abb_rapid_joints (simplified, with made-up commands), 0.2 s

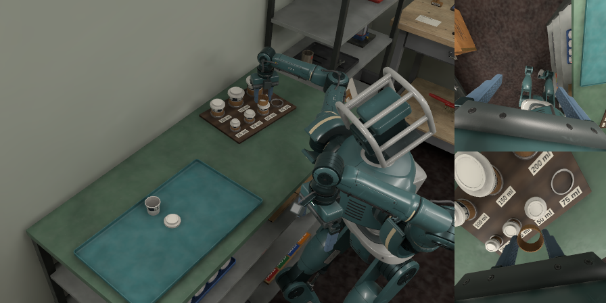R joints 88 136 -84 84 -89 95 -132, 6 -707 123, 0 0 -100, -98 19 0, 48. L joints 156 31 -121 86 -37 105 -134, 377 176 429, 0 0 -100, 0 -100 0, 110. Torso joints 371. Base. Camera 952 791 1422, -34 -65 -67, -90 44 2
T_ROB_R: MoveAbsJ [88.3,136.3,-84.0,83.7,-89.1,94.9,-131.7], v10, fine, tool0;
T_ROB_R: g_MoveTo 48.2;
T_ROB_L: MoveAbsJ [156.2,30.9,-120.7,85.5,-37.4,104.9,-133.9], v10, fine, tool0;
T_ROB_L: g_MoveTo 110.0;
Set_torso [371.5];
Set_base [0.0,0.0,0.0];

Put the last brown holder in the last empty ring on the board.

T_ROB_R: MoveAbsJ [89.0,136.0,-85.3,72.8,-90.3,94.1,-140.9], v300, fine, tool0;
T_ROB_R: g_MoveTo 47.9;
T_ROB_L: MoveAbsJ [156.1,31.1,-120.8,86.2,-37.5,104.4,-133.7], v20, fine, tool0;
Set_torso [374.4];
Set_base [0.1,0.0,0.0];
